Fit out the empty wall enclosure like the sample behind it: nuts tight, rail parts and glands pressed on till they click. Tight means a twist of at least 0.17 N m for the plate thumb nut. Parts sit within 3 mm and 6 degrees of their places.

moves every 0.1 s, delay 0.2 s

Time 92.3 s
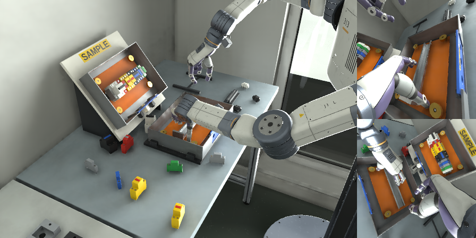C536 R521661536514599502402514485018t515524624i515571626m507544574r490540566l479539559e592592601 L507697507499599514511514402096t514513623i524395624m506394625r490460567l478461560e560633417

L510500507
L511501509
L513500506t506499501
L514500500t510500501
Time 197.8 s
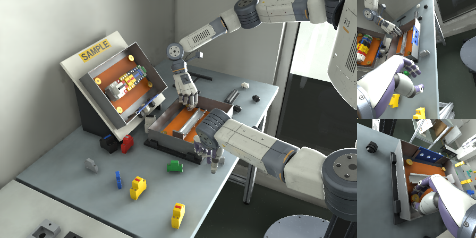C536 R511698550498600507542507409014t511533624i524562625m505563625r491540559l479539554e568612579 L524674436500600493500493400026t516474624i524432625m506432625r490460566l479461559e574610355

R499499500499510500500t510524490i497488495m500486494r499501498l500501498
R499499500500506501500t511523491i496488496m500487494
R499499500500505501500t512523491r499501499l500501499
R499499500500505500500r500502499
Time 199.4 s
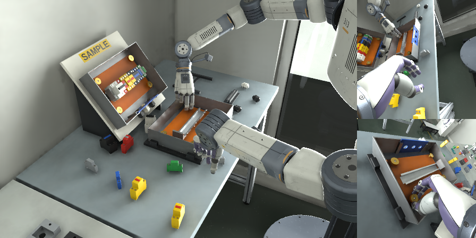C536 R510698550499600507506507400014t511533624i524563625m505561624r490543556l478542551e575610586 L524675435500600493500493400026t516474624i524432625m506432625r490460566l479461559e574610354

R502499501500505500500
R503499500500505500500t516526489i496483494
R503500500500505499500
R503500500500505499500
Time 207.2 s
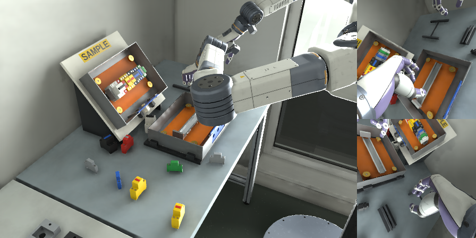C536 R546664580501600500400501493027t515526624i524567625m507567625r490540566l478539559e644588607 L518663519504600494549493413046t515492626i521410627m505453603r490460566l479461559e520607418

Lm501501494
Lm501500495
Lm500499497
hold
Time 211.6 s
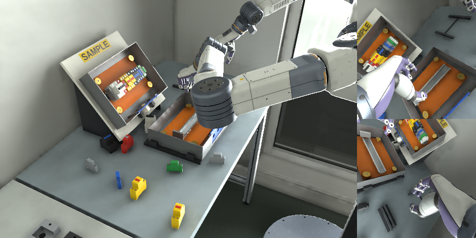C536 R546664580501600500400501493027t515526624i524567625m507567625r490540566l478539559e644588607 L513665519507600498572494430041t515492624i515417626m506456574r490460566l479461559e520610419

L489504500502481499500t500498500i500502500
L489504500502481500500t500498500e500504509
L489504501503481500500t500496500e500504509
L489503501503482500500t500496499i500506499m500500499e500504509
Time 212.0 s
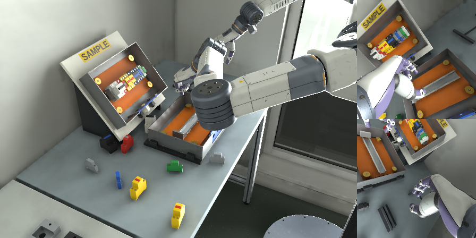C536 R546664580501600500400501493027t515526624i524567625m507567625r490540566l478539559e644588607 L509666519508600505588495453030t515485624i515424626m506456574r490460566l479461559e520613421

L490504500502481500500t500499500i500501500m500501500
L490504500502481501500i500499500m500501500
L489504500502481501500m500500501
L489503500503481501500
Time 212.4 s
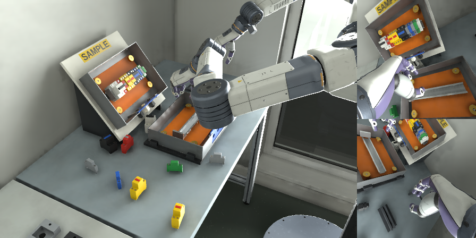C536 R546664580501600500400501493027t515526624i524567625m507567625r490540566l478539559e644588607 L504668520506599510598496479025t515482624i515427625m506457574r490460566l479461559e521615425

L489503500502481501500t500499500
L490504500502482501500
L490503501502482501500e501504514
L490504501502481501500e501503515
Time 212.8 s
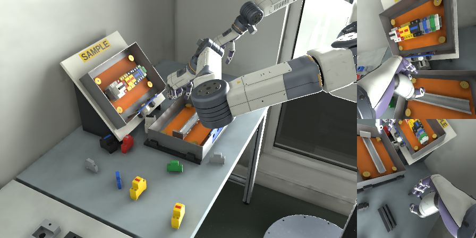C536 R546664580501600500400501493027t515526624i524567625m507567625r490540566l478539559e644588607 L499669520501599515600498506026t515482624i515425625m506457575r490460566l479461559e521618430

L489504501502481502500
L490504501502481502500
L490503500502481502500
L490504500502481502500
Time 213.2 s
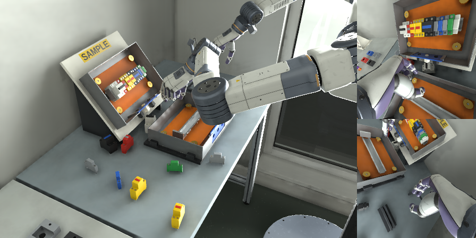C536 R546664580501600500400501493027t515526624i524567625m507567625r490540566l478539559e644588607 L494671520494598518593499537026t515481624i515425625m506457575r490460566l479461559e522621438

L490504501501482502500
L490504501501481502500
L489503501501481503500
L489503501501481503500e504501520
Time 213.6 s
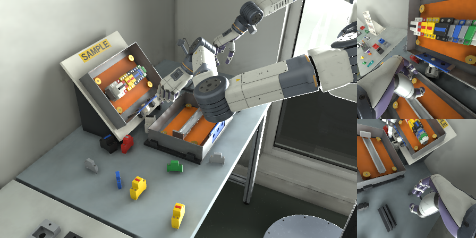C536 R546664580501600500400501493027t515526624i524567625m507567625r490540566l478539559e644588607 L490672520487598517582500558026t515481624i515425625m506457575r490460566l479461559e524623443

L490504501501481503500e504500521
L490503501501481503500
L490503501501481503500
L490504502500482502500
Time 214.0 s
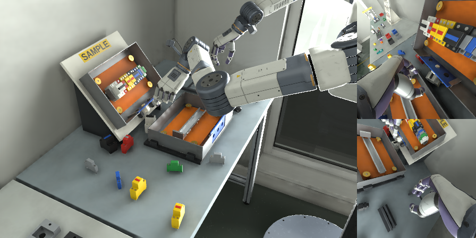C536 R546664580501600500400501493027t515526624i524567625m507567625r490540566l478539559e644588607 L485674521479597514562502578026t515481624i515425625m506457575r490460566l479461559e526624452

L490506502500483502500
L490516502500489502500
L490525502
L494519501
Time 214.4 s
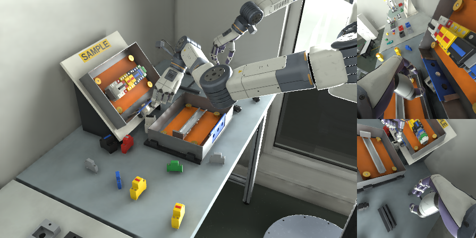C536 R546664580501600500400501493027t515526624i524567625m507567625r490540566l478539559e644588607 L481676521472596509540503592026t515481624i515425625m506457575r490460566l479461559e529624462

L498507500
hold
hold
hold
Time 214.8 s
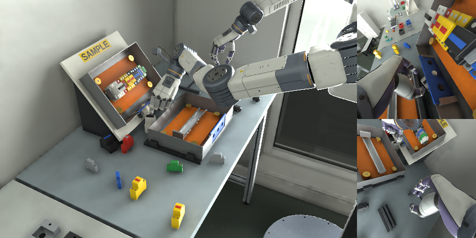C536 R546664580501600500400501493027t515526624i524567625m507567625r490540566l478539559e644588607 L478683522472596508539504592026t515481624i515425625m506457575r490460566l479461559e532626465

hold
L499501501
L499503501
L499505501
L498506500
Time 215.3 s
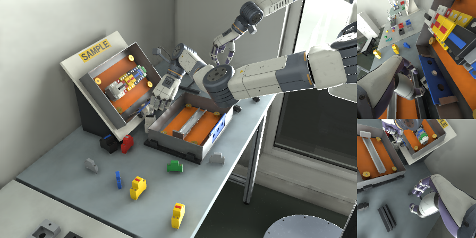C536 R546664580501600500400501493027t515526624i524567625m507567625r490540566l478539559e644588607 L478683522472596508539504592026t515481624i515425625m506457575r490460566l479461559e532626466

L498505500
L498505500500499500500
L498506500
L498506501
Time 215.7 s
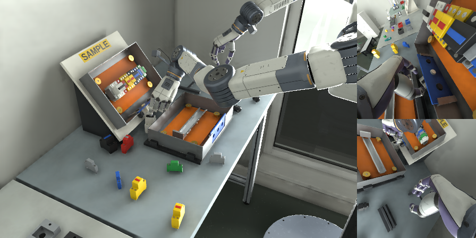C536 R546664580501600500400501493027t515526624i524567625m507567625r490540566l478539559e644588607 L478685522472596508539504592026t515481624i515425625m506457575r490460566l479461559e533627467

L499506501
L499505501
L498506500
L498506500
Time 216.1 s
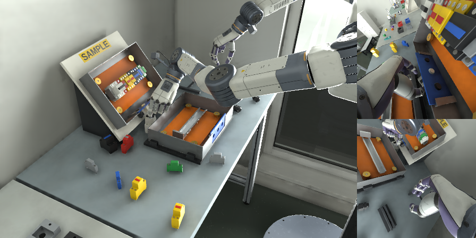C536 R546664580501600500400501493027t515526624i524567625m507567625r490540566l478539559e644588607 L477687522472596508538503592026t515481624i515425625m506457575r490460566l479461559e534627468

L498506500
L498505501
L499505501
L499506501
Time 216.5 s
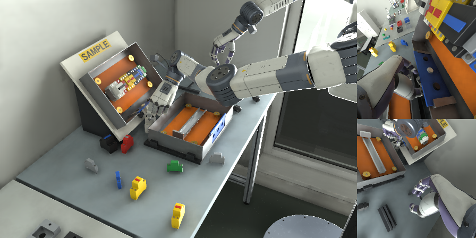C536 R546664580501600500400501493027t515526624i524567625m507567625r490540566l478539559e644588607 L476690522472596508538504592026t515481624i515425625m506457575r490460566l479461559e535628470

L499506500
L498506500
L498505500
L498505501
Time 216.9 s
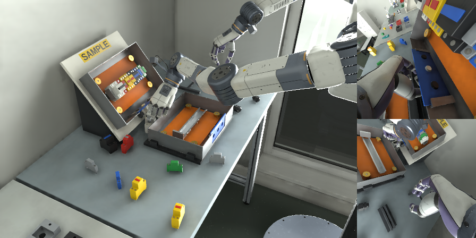C536 R546664580501600500400501493027t515526624i524567625m507567625r490540566l478539559e644588607 L475693523472596508538503592026t515481624i515425625m506457575r490460566l479461559e536628471

L499506501
L499504501
hold
hold
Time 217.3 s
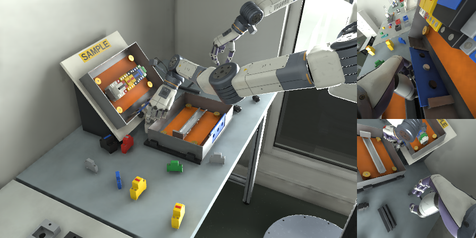C536 R546664580501600500400501493027t515526624i524567625m507567625r490540566l478539559e644588607 L475695523472596508538503592026t515481624i515425625m506457575r490460566l479461559e537629473

hold
Lt500493500i500507500
Lt500488500i500512500
Lt500488500i500512500
Lt500498499i500503499m500500499
Lt501492497i502509497m500500497r500500498l500500499
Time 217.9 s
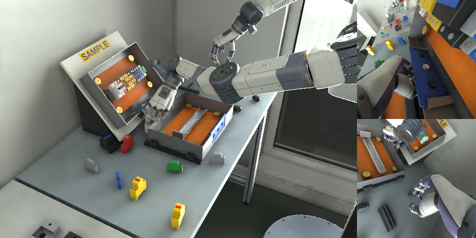C536 R546664580501600500400501493027t515526624i524567625m507567625r490540566l478539559e644588607 L475695523472596508538504592015t515474625i515432626m506457575r490460566l479461559e537629473

L500501500t502484494i503516494r500500497l500500497
Lt502481494i503517494m500500497l501500497
Lt502481495i502518495m500500497r500500497
Li502518495m500500497r500500497l501499498
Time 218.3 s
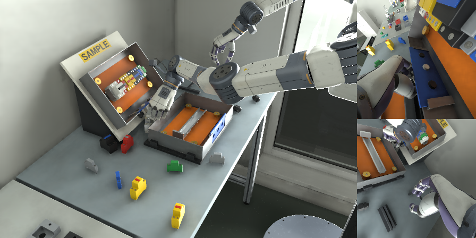C536 R546664580501600500400501493027t515526624i524567625m507567625r490540566l478539559e644588607 L475695523472596508538504592014t515474624i516433625m506457572r490460564l479461558e537629473

Lm500500497l500500498
L499500499500501500500m500500497r500500497l500500498
L498499496501507500500m500500497l500500498
L496498492501512500500m500500497r500499497l500499498e485502469
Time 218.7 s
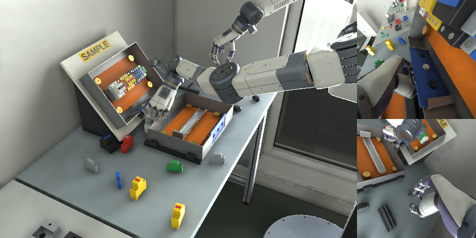C536 R546664580501600500400501493027t515526624i524567625m507567625r490540566l478539559e644588607 L475695523472596508538503592013t515473624i516433625m506456568r490460561l479460555e537629473

L495497488500512500500
L494497486500510500500m500499498l500499498
L494499486500508500500m500499498r500499499
L494499486500505500500
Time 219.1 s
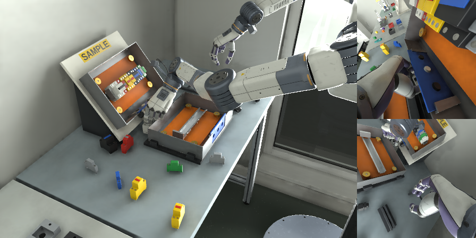C536 R546664580501600500400501493027t515526624i524567625m507567625r490540566l478539559e644588607 L473694520473596512550503587013t515473624i516433625m506456565r490459558l478460552e533629464

L494498486500503500500
L493497485500500500500t503482495r500499499l500499500
L494495484500497500500
L495492484500494500500
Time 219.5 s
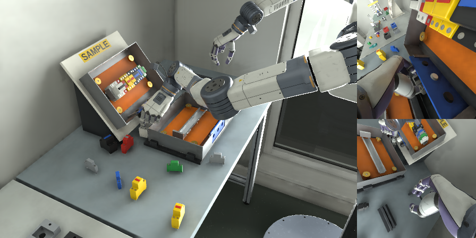C536 R546664580501600500400501493027t515526624i524567625m507567625r490540566l478539559e644588607 L471694514474596514557503582013t515473624i516433625m506455563r490459557l478459551e529630454

L497490484500490500500
L498489484500486500500
L498488484500485500500
L498487483500486500500
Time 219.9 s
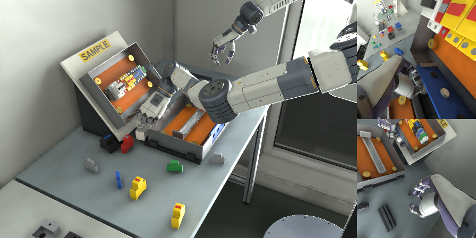C536 R546664580501600500400501493027t515526624i524567625m507567625r490540566l478539559e644588607 L468690506473596511548503588013t515473624i516433625m506455563r490458556l478458551e528629450

L497487480500488500500e495493493
L496487477500492500500e493492486
L495488472
L497490472500501499500
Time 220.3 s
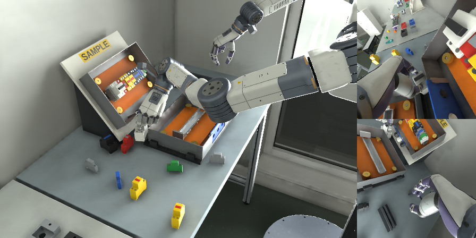C536 R546664580501600500400501493027t515526624i524567625m507567625r490540566l478539559e644588607 L467685499471595506530503595013t515473624i516433625m506455563r490458556l478458551e526626447

L498494481
hold
hold
hold
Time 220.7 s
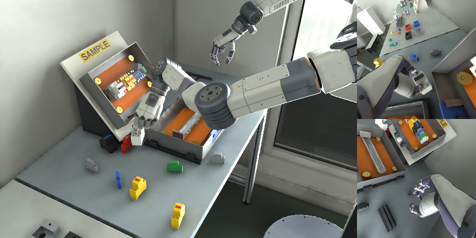C536 R546664580501600500400501493027t515526624i524567625m507567625r490540566l478539559e644588607 L466682489472596506530503595013t515473624i516433625m506455563r490458556l478458551e525626438

hold
L500490499500506501500t504481494r499499500
L501481499500513501500
L503479500500518500500
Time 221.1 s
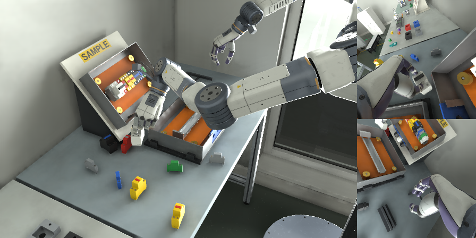C536 R546664580501600500400501493027t515526624i524567625m507567625r490540566l478539559e644588607 L466682490472596506530503595013t515473624i516433625m506455563r490458556l478458551e525626439

L507483501500519500500
L510487502500519501500
L512491503500520501500e499492476
L513494504500520500500e500492477
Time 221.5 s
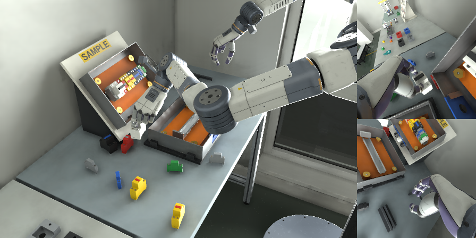C536 R546664580501600500400501493027t515526624i524567625m507567625r490540566l478539559e644588607 L467674490473595513551503586013t516472624i516433625m506455563r489457556l478458551e523622429

L514494504500520500500e501493478
L515496504500519500500e502494478
L515497504501519500500
L515498505501520500500
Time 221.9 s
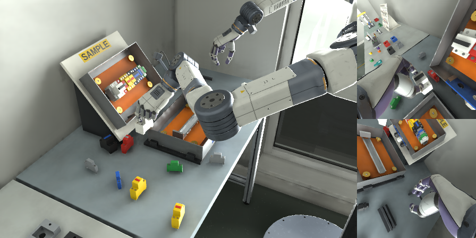C536 R546664580501600500400501493027t515526624i524567625m507567625r490540566l478539559e644588607 L473671492478595520576504565013t516472624i516433625m506455563r489457556l478458551e523619417

L515498504500520500500t502482495
L514499504500519500500
L515500505501519500500
L515500505501520501500
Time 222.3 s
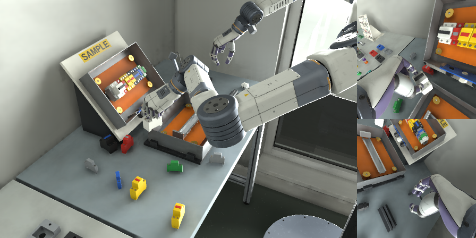C536 R546664580501600500400501493027t515526624i524567625m507567625r490540566l478539559e644588607 L480670494484595526591504541013t516472624i516433625m506455563r489457556l478458551e525617409

L515500504501520501500
L515500504501520500500e503490485
L514500505501519500500
L514499505501519500500
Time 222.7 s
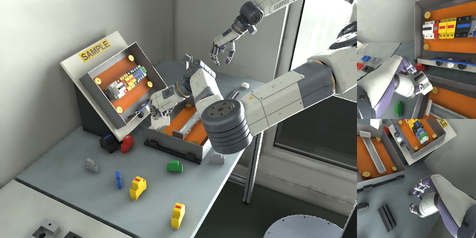C536 R546664580501600500400501493027t515526624i524567625m507567625r490540566l478539559e644588607 L486671496491595530598504517013t516473624i516433625m506455563r489457556l478458551e526616403

L515501505501520500500
L515501505501520500500
L514502504500519500500
L514502505500519500500
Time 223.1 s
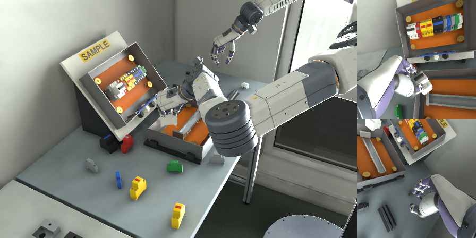C536 R546664580501600500400501493027t515526624i524567625m507567625r490540566l478539559e644588607 L492671498500595532599504488013t516473624i516433625m506455563r489457556l478458551e528612398

L514503505501520500500
L514505505501520499500
L512507504501519499500
L507509503501516500500
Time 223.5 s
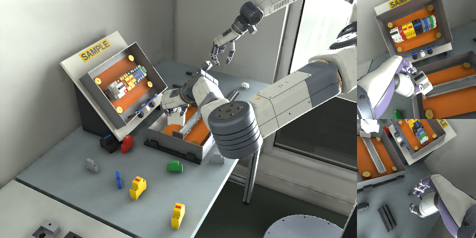C536 R546664580501600500400501493027t515526624i524567625m507567625r490540566l478539559e644588607 L499672500509595531592505460013t516473624i516433625m506455563r489457556l478458551e529610394

L504511501501513500500
L502508501501508500500
hold
L500500500500500500500
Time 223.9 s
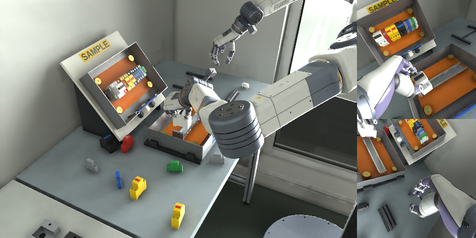C536 R546664580501600500400501493027t515526624i524567625m507567625r490540566l478539559e644588607 L503677501517594529579505438013t516473624i516433625m506455563r489457556l478458551e529610394

hold
L499500499
L498505497500501501500
L497510495501503501500
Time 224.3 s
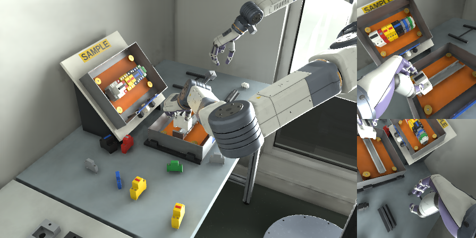C536 R546664580501600500400501493027t515526624i524567625m507567625r490540566l478539559e644588607 L503677501517594529578505438013t516473624i516433625m506455563r489457556l478458551e529610394

L498514495
L498515496e500502501
L499513498e499501502
L499509499
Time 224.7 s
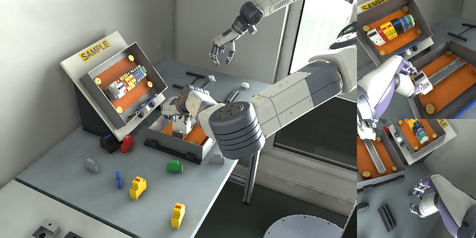C536 R546664580501600500400501493027t515526624i524567625m507567625r490540566l478539559e644588607 L502681500517594529576506436013t516473624i516433625m506455563r489457556l478458551e529610393

L500509499
L501510499
L501508499
L500505500
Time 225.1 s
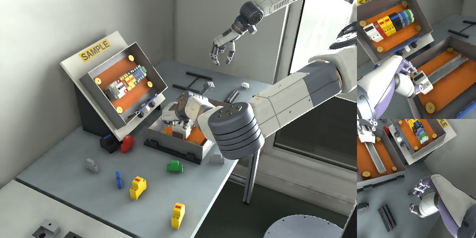C536 R546664580501600500400501493027t515526624i524567625m507567625r490540566l478539559e644588607 L501686499517594529576506436013t516472624i516433625m506455563r489457556l478458551e529612394

L500505499499500500500
hold
hold
L500506499
